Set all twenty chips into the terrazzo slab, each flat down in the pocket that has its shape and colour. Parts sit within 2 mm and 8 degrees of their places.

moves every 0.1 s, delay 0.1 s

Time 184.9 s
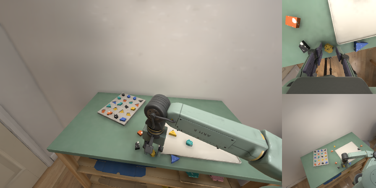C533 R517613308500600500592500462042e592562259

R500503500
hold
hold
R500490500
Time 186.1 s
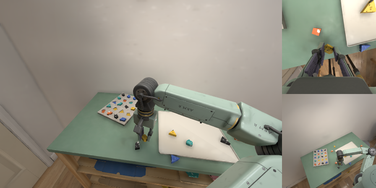C533 R507603322500600499591499460027e585552274

R468500541501502500500
R468500542501502500500
R468501541501502500500
R468500541502502501500
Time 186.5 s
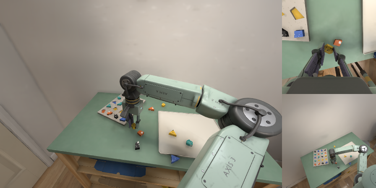C533 R493603339501600499590499457027e572549293

R468500541502502501500
R468500541501502500500
R468501541501502500500
R467501542501502500500
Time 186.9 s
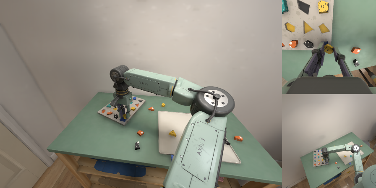C533 R479603357501600499589499454027e557549308

R468501542501502500500
R469503541501502501500
R471507537501502501500
R477511530502502500500
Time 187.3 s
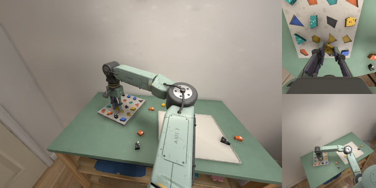C533 R465604375500600498587499451027e538551320

R483513522
R492512512501501500500
R498508505
R500504501
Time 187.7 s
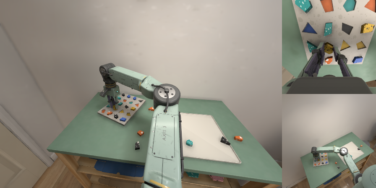C533 R459608383501600500586499450027e527555325

hold
hold
R501500500
hold
hold
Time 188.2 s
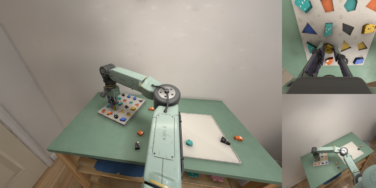C533 R459609383501600500586500450027e527555325

R500501500
R500502499
R500504499
R500504500
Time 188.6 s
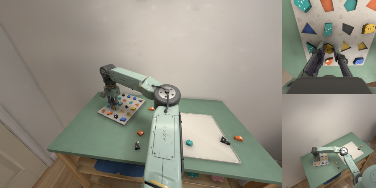C533 R459610382501600500586500450027e528556325

R500504500
R499504500
R500504500
hold
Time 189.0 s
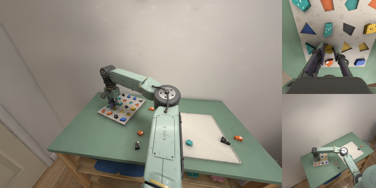C533 R459611383501600500586500450027e528556325

hold
R500500500500500500515
R500500500500500500507
hold
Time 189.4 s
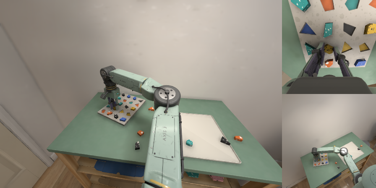C533 R459612383500600500586500450029e528557325

R500499500
hold
hold
hold
R500495500
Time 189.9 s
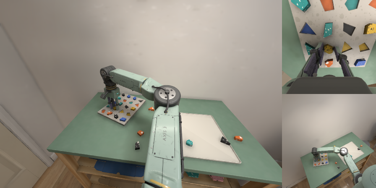C533 R459612383500600500586500450034e528557325

R500489499
R502486496500501500500
R506488491500502500512
R512492481500504500500
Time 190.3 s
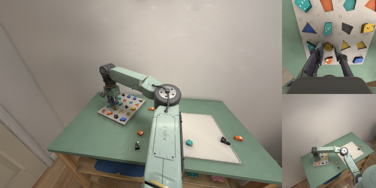C533 R459608382500600500586500449034e528555324

R519494470500507500500e531487485
R526497460500509500500
R529499455499509500500
R530501452499509500500e544500476
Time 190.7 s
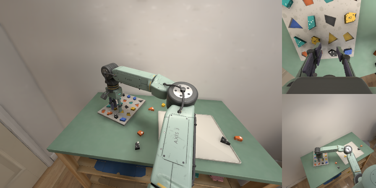C533 R467605370501600501581500441046e541550318

R530500452499509500500e543507476
R531500452499510500500e541505472
R530500453498510500500e537498468
R530500453498509500500e534496465
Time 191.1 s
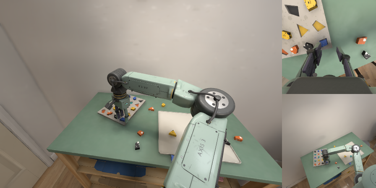C533 R480605349500600501572501431046e560550306

R531500452499509500500e533497462
R529502454499509500500
R527505457498509500500
R522508466498508500500
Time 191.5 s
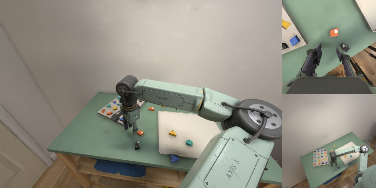C533 R493605328500600501562501421046e575549289

R516510475499506500500
R508509486
R503506495499501500500
hold
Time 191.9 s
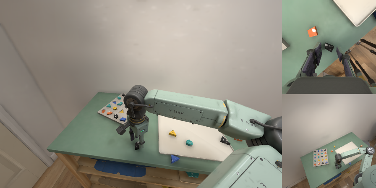C533 R500609317500600501555501416046e582551279

hold
hold
R500505501
R500509501
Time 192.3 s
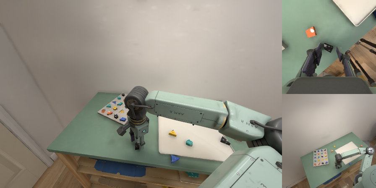C533 R500610317500600500554500416046e582551278

R500510500
R500509500500500499478
R500506500
R500503500500500500500
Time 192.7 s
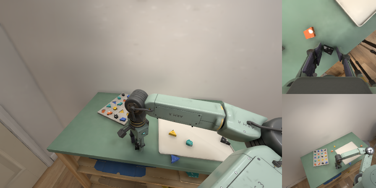C533 R500614317500600500554500416046e582552280

hold
hold
hold
hold
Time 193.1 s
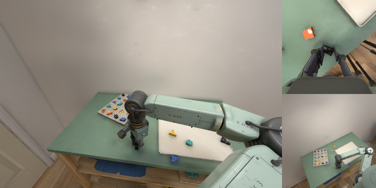C533 R500614317500600500554500416030e582553280

R500500500500500500493
R500500500500500500504
hold
hold
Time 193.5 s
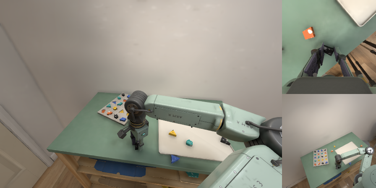C533 R500614317500600500554500416030e582553280

R500490500
R499480501
R498477504500499500500
R497480509500498500500
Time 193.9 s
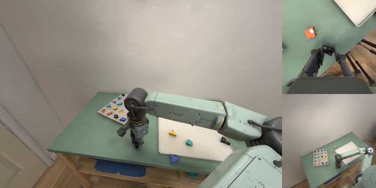C533 R500610317500600500554500416030e582551279

R494485521500495500500
R490491533500492500500
R487496544500490500500
R484499550500489500500
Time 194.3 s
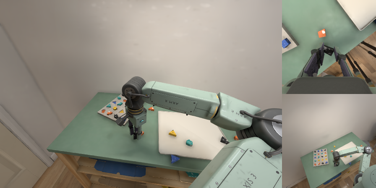C533 R498603326500600500560500420030e578549285

R484501552501489500500
R484501553501489500500
R484500552501489500500
R484500553502489500500
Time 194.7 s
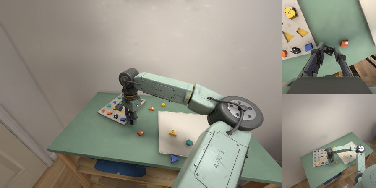C533 R491603348500600499573499431030e567552301

R484501554502489500500
R484501553501489500500
R484503552501489500500
R485507547502490500500
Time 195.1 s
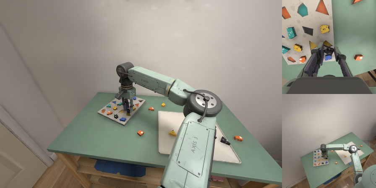C533 R484603371500600498583499444030e552555314

R489511538502492500500
R493513527502494500500
R496511514502496500500
R498508506
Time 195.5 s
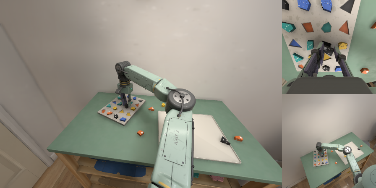C533 R479607388500600499589499455030e539559322

hold
hold
hold
R500501500
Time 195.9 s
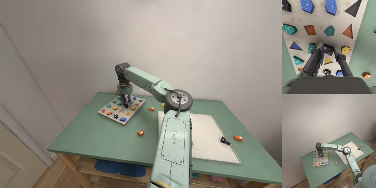C533 R478609389500600500590500456030e538560322

R500502500
R500504500
R500504500
R500504500
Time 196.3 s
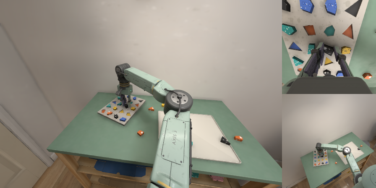C533 R478610389500600500590500456030e538560322

R500504500
R500504500
hold
hold
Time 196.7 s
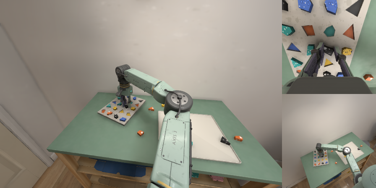C533 R478612389500600500590500456030e538561323

R500500500500500500515
R500500500500500500507
hold
hold
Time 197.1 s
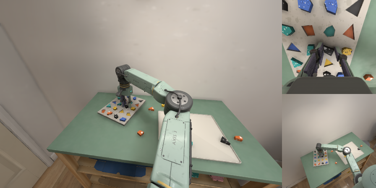C533 R478612389500600500590500456037e538561323

hold
hold
R500494499
R501488499
R503486498
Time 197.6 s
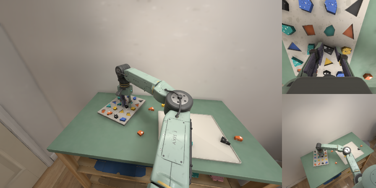C533 R478610389500600500590500456037e538561322

R508487494500500500505
R517491486
R527494479
R535497473
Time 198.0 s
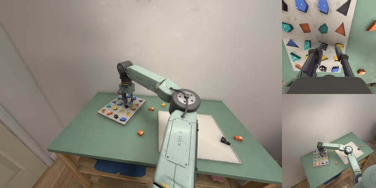C533 R484605385500600501590500456042e543558320

R540499469499499500500
R543500466
R542500467
R541500467
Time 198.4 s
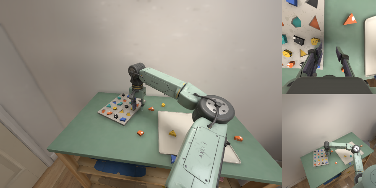C533 R501605371500600501590500457042e561557308

R542501466
R543500466
R543500466
R542500467
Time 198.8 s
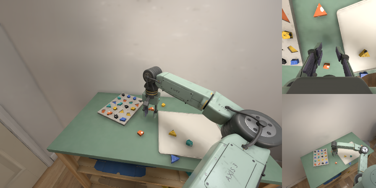C533 R520605356500600501590500457042e577558291

R542500467499499500500
R543500466
R542500467e517500453
R542500467e512488448
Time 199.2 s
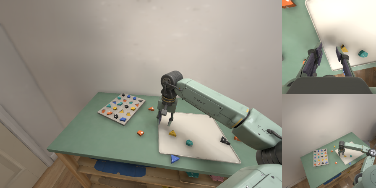C533 R538605342500600501591500458042e588561272

R542500467e509491448
R542502467e508501450
R538504470499499500500
R530506477
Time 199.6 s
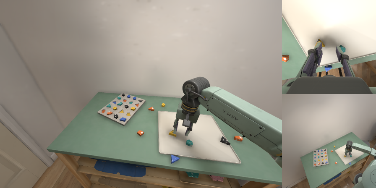C533 R556605327500600501591500458042e593559249

R521508484
R511507491
R504505497
R501502500
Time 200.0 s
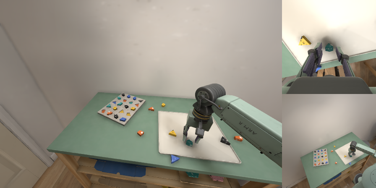C533 R564608321500600500591500459042e594563238

hold
hold
hold
R500505500
R500509500
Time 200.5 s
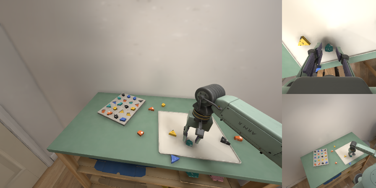C533 R564609321500600500591500459042e594563238

R500510500
R500509500500500500478
R500506500
R500503500
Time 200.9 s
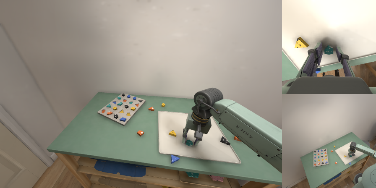C533 R564613321500600500591500459042e595565238

hold
hold
hold
hold
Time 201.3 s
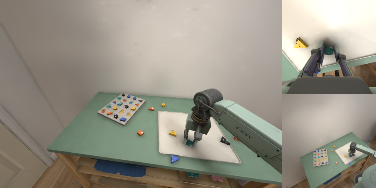C533 R564613321500600500591500459027e595565238

hold
hold
R500491500
R499482500500501500500
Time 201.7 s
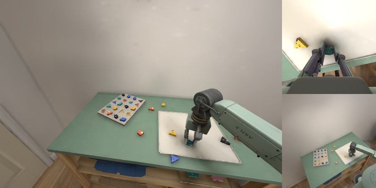C533 R564613321500600500591500459026e595565238

R498479502500502500500
R496481504500504500500
R492486508500509500500
R487492513500514500500
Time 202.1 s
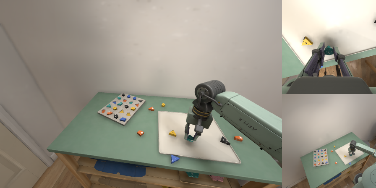C533 R563604322500600500589500454026e594561239

R483496517500517500500
R480499520500518500500
R479500521501518500500
R479501520501519500500
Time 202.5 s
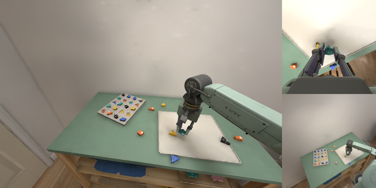C533 R555603330500600499574499433026e592555248

R479500520501519500500
R479500521500519500500
R479500521500519500500
R480500520501518500500
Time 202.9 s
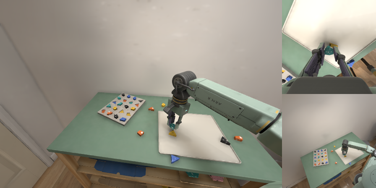C533 R546603339501600499551499414026e589550259

R480499520501519500500e492500525
R479500521501519500500e492505528
R479501521501519500500
R479500520500519500500
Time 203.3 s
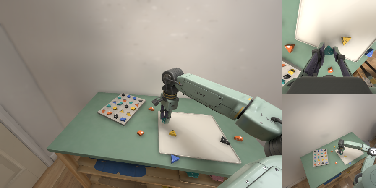C533 R537603348501600500525500403026e585549271

R479499520500519501500e488498524
R479500521501519501500e490508526
R480501520501519500500e489508525
R479500520501519500500
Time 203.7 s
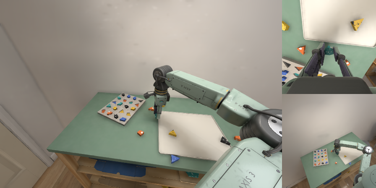C533 R527603357500600500496500400026e580549282

R479499520501519500500
R479500520500518500500
R479500520500518500500
R479500521501519500500
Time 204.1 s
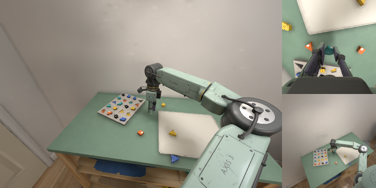C533 R518603366500600499468499405026e572548293

R479500521501519500500
R479500521501519500500e481504522
R479500520501519500500e482511523
R479500520500519500500e481508520
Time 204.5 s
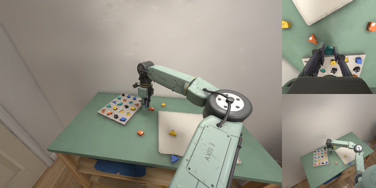C533 R509603375500600500442500419026e564548302

R480500520500519500500
R479500520501519500500
R479500520501519500500
R479500521501518500500
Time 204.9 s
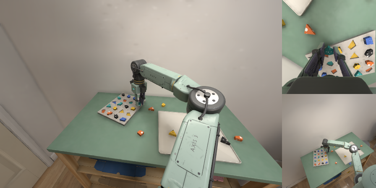C533 R500603384500600499421500439026e554550311

R479500520501518500500
R479501520501519500500
R480503520501519499500
R481506519500518500500
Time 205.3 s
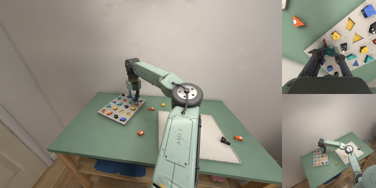C533 R491603393500600500407500464026e542551318

R485510515500515500500
R489513511501511500500
R495511506501506500500
R498507502
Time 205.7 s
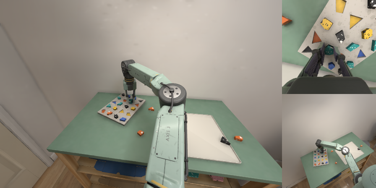C533 R485608399500600499401500484026e532554323

R500503500
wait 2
R500500500
hold
R500502500
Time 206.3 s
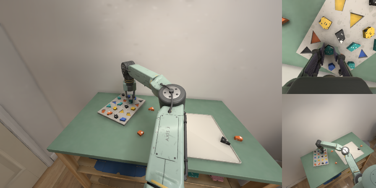C533 R485609399500600500401500484026e532554323

R500503501
R500504501
R500504500
R500504500
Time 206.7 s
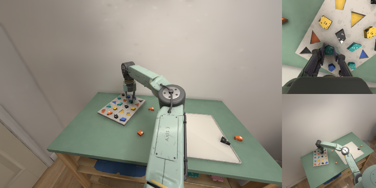C533 R485611399500600500401500484026e532555323

R500504500
hold
hold
R501501500500500500515
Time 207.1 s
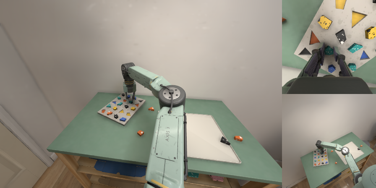C533 R484612399500600500401500484026e533556323

R501500500500501500507
hold
hold
hold
